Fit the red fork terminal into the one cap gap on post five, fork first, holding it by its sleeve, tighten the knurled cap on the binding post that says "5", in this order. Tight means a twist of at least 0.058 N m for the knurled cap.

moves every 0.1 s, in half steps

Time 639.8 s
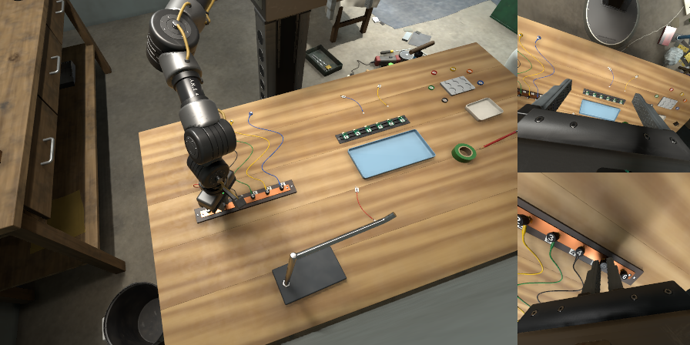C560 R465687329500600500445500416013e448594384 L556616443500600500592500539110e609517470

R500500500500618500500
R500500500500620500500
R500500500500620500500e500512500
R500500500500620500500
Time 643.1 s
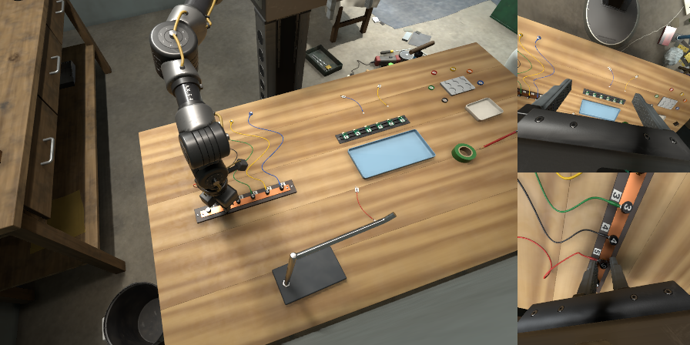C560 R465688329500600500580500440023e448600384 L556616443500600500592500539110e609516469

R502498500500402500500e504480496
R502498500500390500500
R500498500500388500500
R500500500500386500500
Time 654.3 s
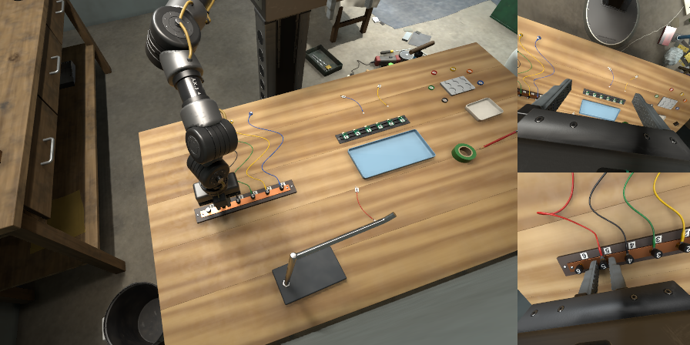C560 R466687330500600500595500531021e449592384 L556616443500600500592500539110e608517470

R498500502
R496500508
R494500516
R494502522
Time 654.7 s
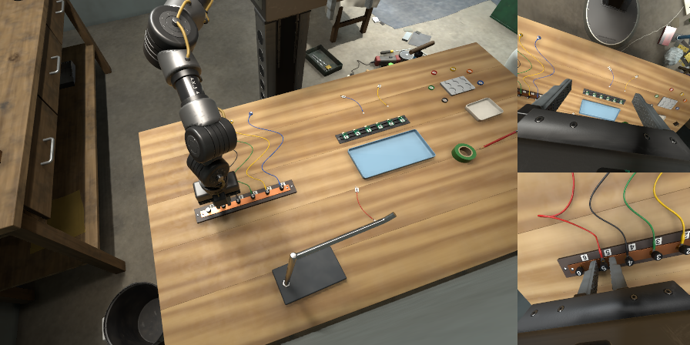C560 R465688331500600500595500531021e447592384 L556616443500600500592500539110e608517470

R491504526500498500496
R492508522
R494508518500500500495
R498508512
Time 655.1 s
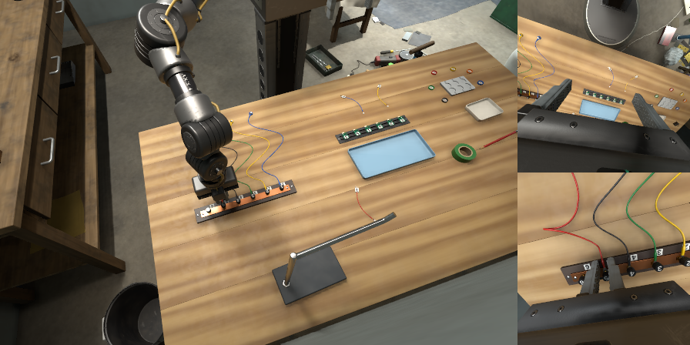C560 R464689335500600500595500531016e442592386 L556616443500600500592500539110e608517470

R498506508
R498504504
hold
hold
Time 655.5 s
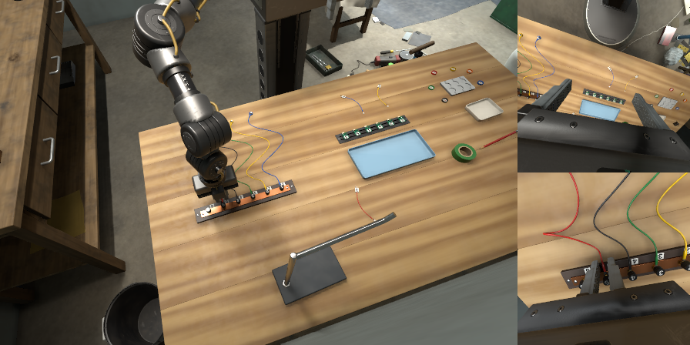C560 R463690336500600500595500531016e441592386 L556616443500600500592500539110e608517470

R500500500500500500497
hold
R500500500500500500484
hold
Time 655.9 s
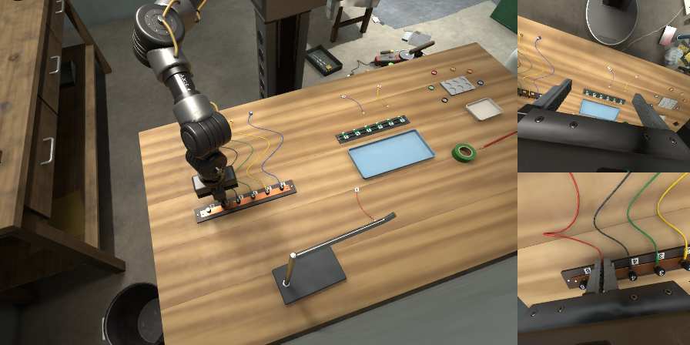C560 R463690336500600500595500531003e441592386 L556616443500600500592500539110e608517470

hold
R500498500
hold
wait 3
R500498502
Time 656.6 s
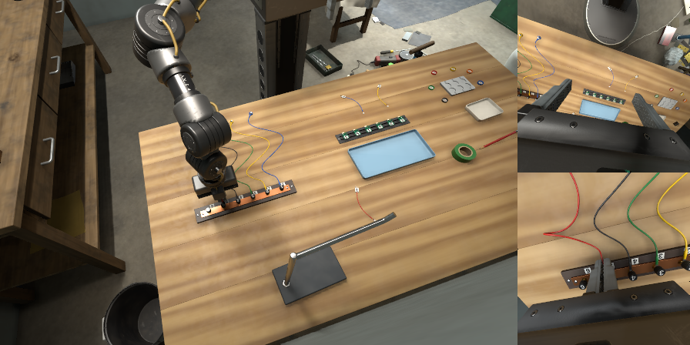C560 R463690336500600500595500531003e441592386 L556616443500600500592500539110e608517470

hold
hold
hold
R502498500
R502498498
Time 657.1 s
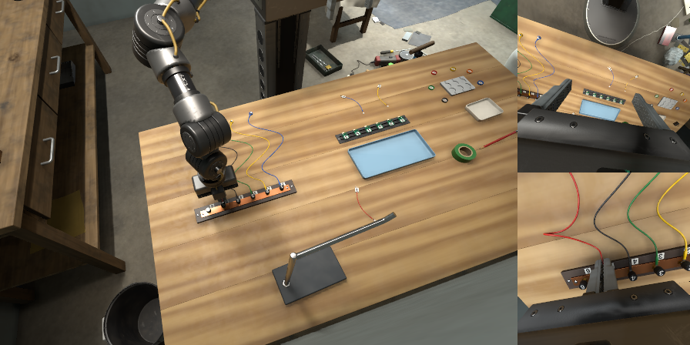C560 R463690336500600500595500531003e441592386 L556616443500600500592500539110e608517470

R502498496
R504498494
R504498492
hold
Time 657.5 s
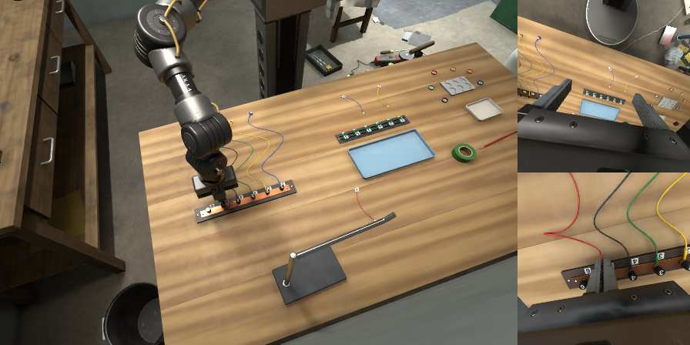C560 R463690336500600501595500531003e442592386 L556616443500600500592500539110e608517470

R500500500
hold
R500498500500500500500
hold
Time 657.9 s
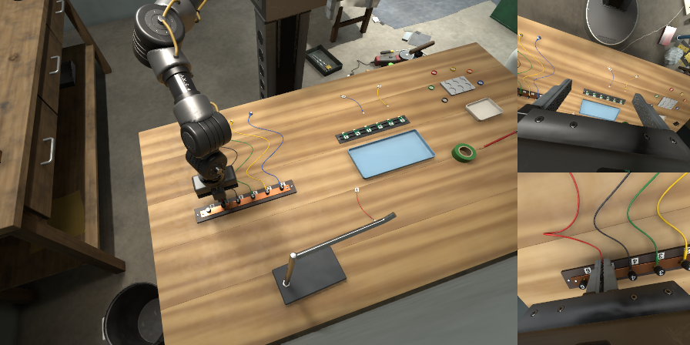C560 R463690336500600501595500531003e441592386 L556616443500600500592500539110e608517470

hold
hold
R502498498
R502498496
R504498494
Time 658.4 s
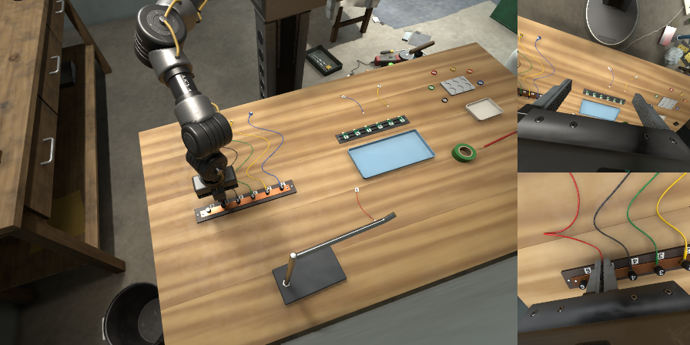C560 R463690336500600501595500531003e442592386 L556616443500600500592500539110e608517470

hold
R504498492
hold
hold
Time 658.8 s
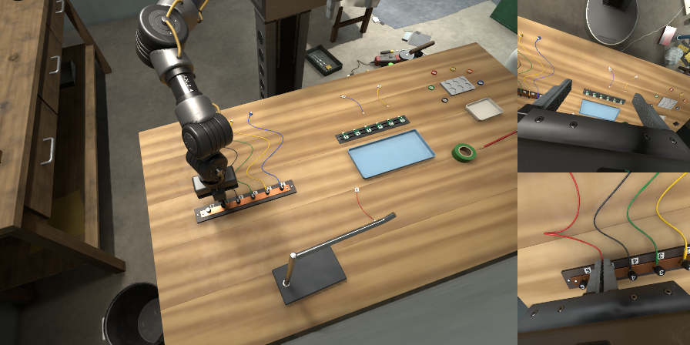C560 R463690336500600502595500531003e443593386 L556616443500600500592500539110e608517470

hold
hold
R504498490
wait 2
R504498490496500498500
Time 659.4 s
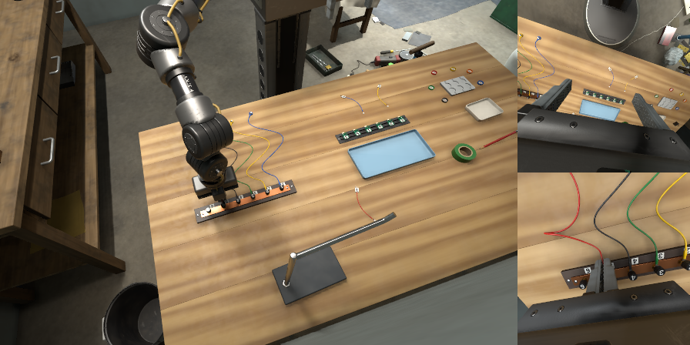C560 R463690336500600502595500531003e443593385 L556616443500600500592500539110e608517470

hold
R504500488
hold
R500502498500500500500
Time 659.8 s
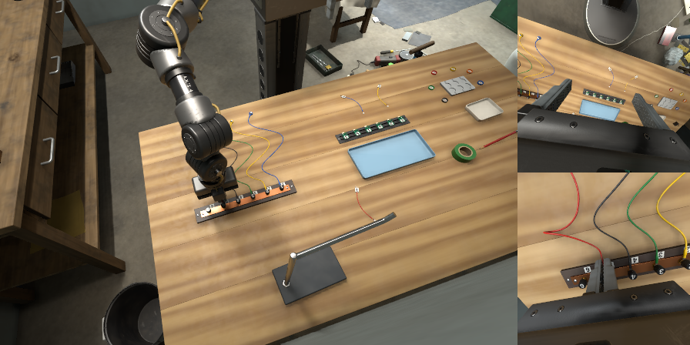C560 R464690336500600502595499531003e443593385 L556616443500600500592500539110e608517470

R500500502500500500500
hold
hold
R502500500
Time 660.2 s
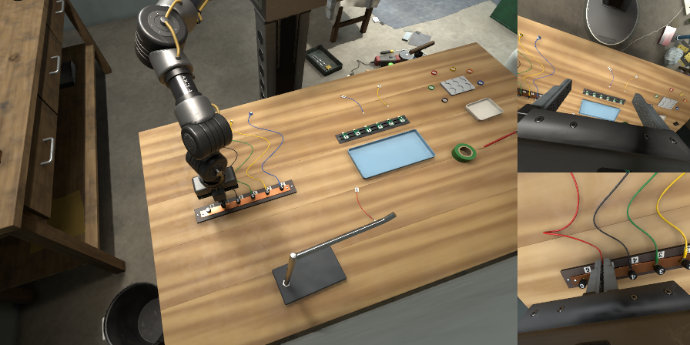C560 R464690336500600501595499531003e442592386 L556616443500600500592500539110e609517470

R500500502
R502500500498500500500
L500500500
R502500496498500500500
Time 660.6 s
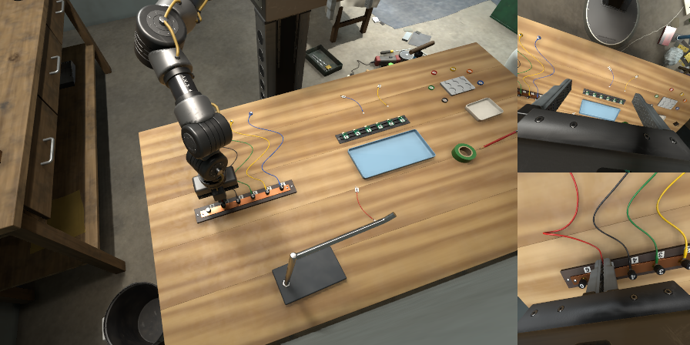C560 R464690336500600501595500531003e442592386 L556616443500600500592500539110e608517470

R504500494498500498500
R506500492496500498500
R504500492
R504500492496498498500
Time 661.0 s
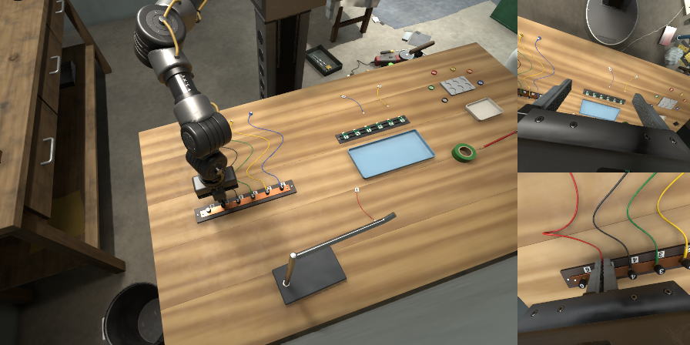C560 R464690336501600500595500531003e442593386 L556616443500600500592500539110e608517470

hold
R504500492500500500500
hold
R504498494502500502500
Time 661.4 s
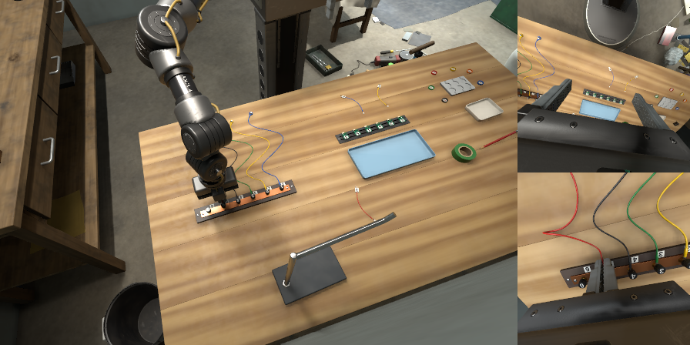C560 R464690335500600501595500531003e442593386 L556616443500600500592500539110e608517470

R504500494500498500500
R504500494496498498500
hold
R504500494494500498500
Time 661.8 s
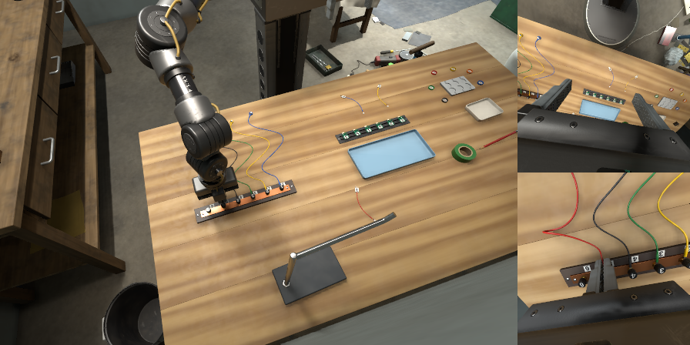C560 R464690335500600500595500531003e442593386 L556616443500600500592500539110e608517470

hold
R506500494500500500500
hold
R506500494502500500500
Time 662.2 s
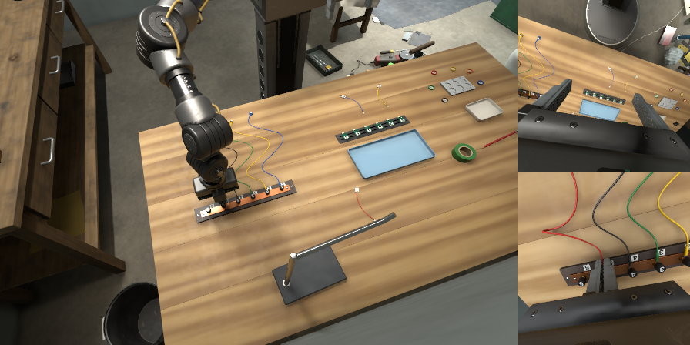C560 R464690334500600500595500531003e443593386 L556616443500600500592500539110e608517470

hold
R504500496
R504500496498498498500
hold
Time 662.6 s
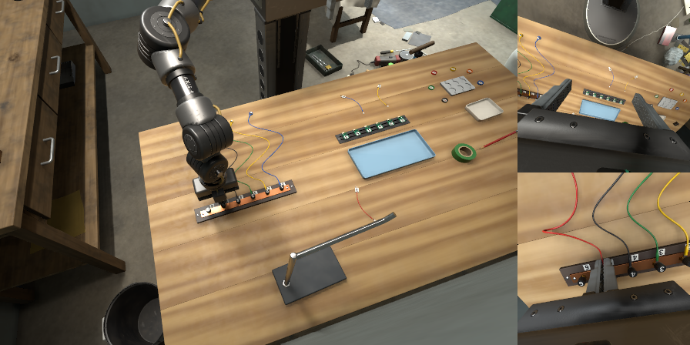C560 R464690334500600500595500531003e444593385 L556616443500600500592500539110e608517470

R504500494
hold
hold
R504500494498500500518
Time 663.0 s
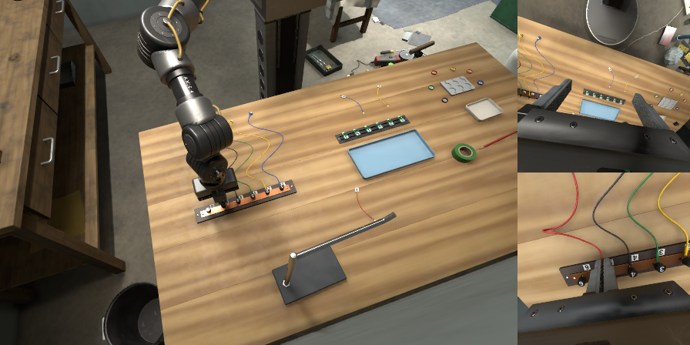C560 R464690334500600500595500531003e443593385 L556616443500600500592500539110e608517470

R504498494498498500520
R506492490498486500500
R506488488500474500500
R508486484500466500500
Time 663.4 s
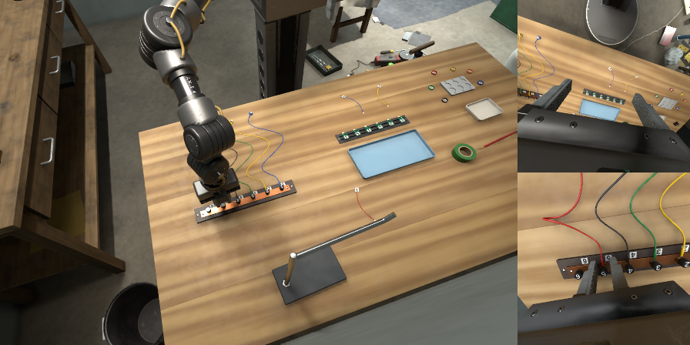C560 R465688332500600500591500542023e445592385 L556616443500600500592500539110e608517470

R508490480498462500500
R506494484498462500500
R504498488500466500500e514506494
R502500494500478500500
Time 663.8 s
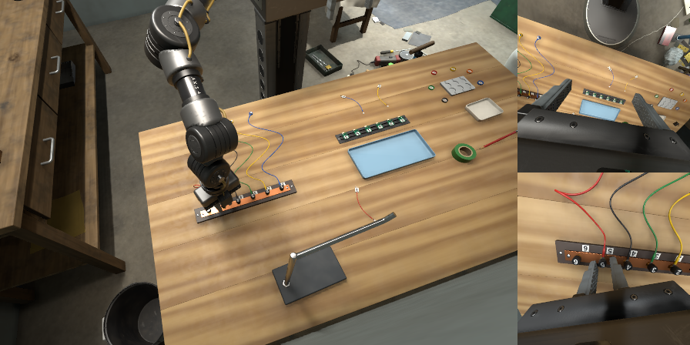C560 R466687329501600499578500563023e449592384 L556616443500600500592500539110e608517470

hold
hold
hold
hold
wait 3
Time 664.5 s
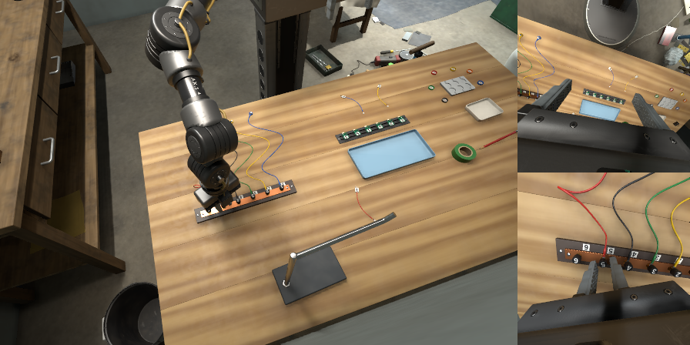C560 R466687329500600499577500564023e449592384 L556616443500600500592500539110e608517470

R500502502
hold
R500500500
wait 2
R498498502
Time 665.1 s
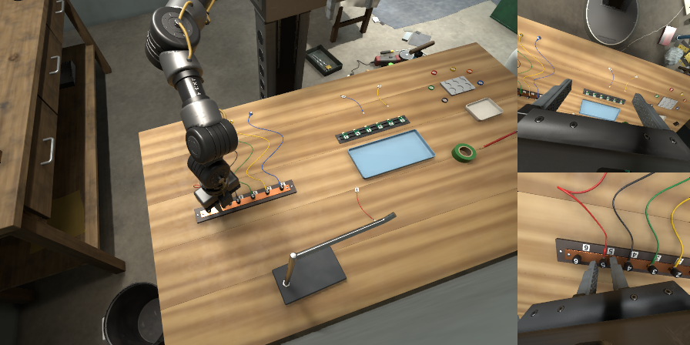C560 R466688329500600499577500564023e449592384 L556616443500600500592500539110e608517470

R496498502500500500477
hold
hold
hold
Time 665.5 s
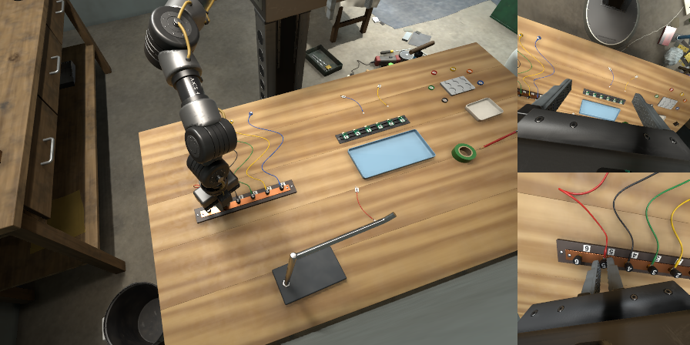C560 R466687329501600499577500564013e448592384 L556616443500600500592500539110e608517470

R500500502500506500500
R500500502500538500500
R500500502500574500500
R500500502500592500500
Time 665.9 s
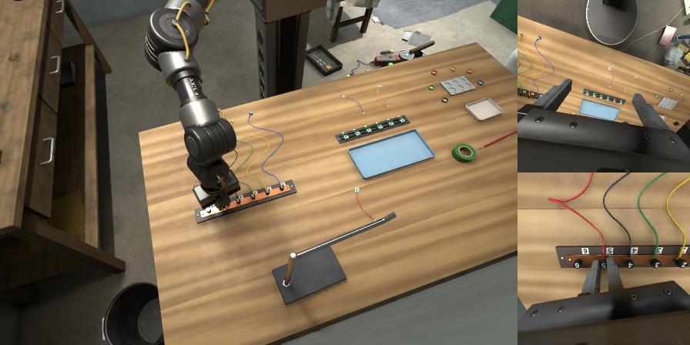C560 R466687329500600499590500544013e448594384 L556616443500600500592500539110e608517470

R500500502502588498500
R500500502502576498500
R500500502500560498500
R500500502500536500500
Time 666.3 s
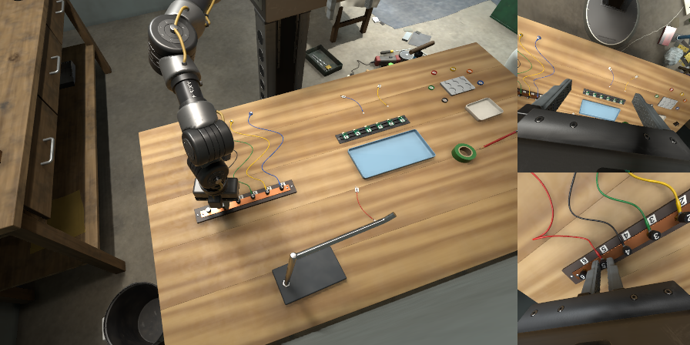C560 R465687329501600499600499493013e447597384 L556616443500600500592500539110e608517470

R500500502500516500500
hold
hold
R500500500500500500517
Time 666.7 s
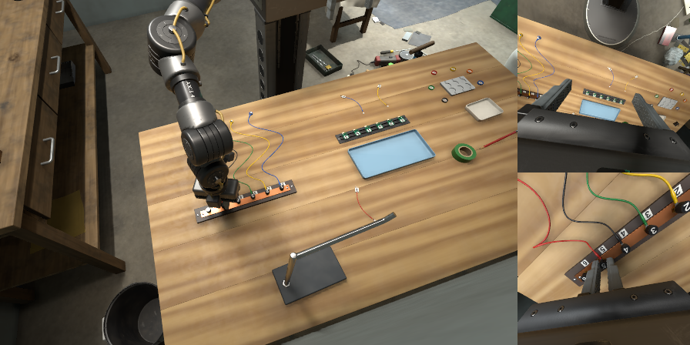C560 R465687329500600499599499486013e447597384 L556616443500600500592500539110e608517470

hold
hold
hold
R502496500
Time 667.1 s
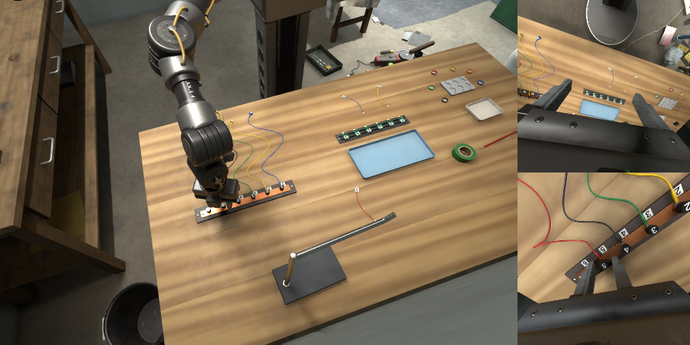C560 R465688329500600499599499486030e447597384 L556616443500600500592500539110e608517470

R500484502
R498470502500500500506e492476500
R488452502e484464502
R476436503500500500504e476454507
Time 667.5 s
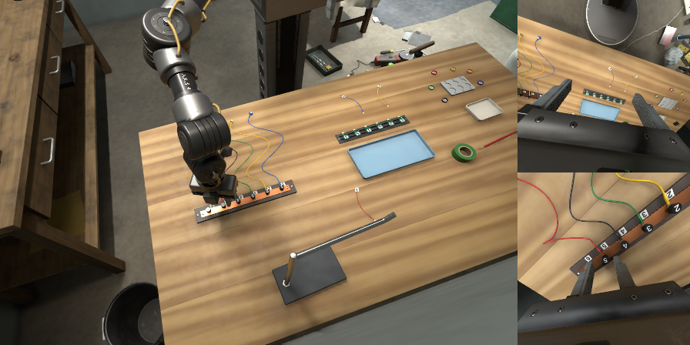C560 R464681330500600499599499486040e446593385 L556616443500600500592500539110e608517470

R460426505e466446513
R446422509500500500505e460446517
R442426509e460450519
R446432509e466452519
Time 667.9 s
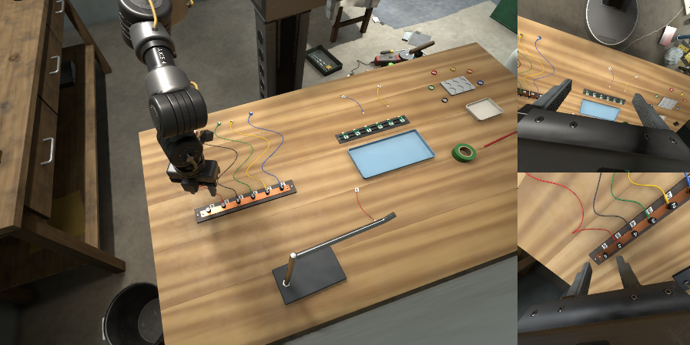C560 R454666331501600499599499486045e438583388 L556616443500600500592500539110e608516470

R458450507e478460514
R472466505
R486484502
R496494500
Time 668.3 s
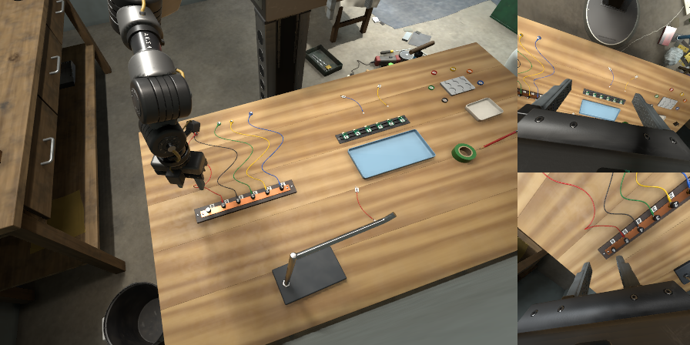C560 R449660332501600499599499486045e434577390 L556616443500600500592500539110e608517470

hold
hold
hold
hold
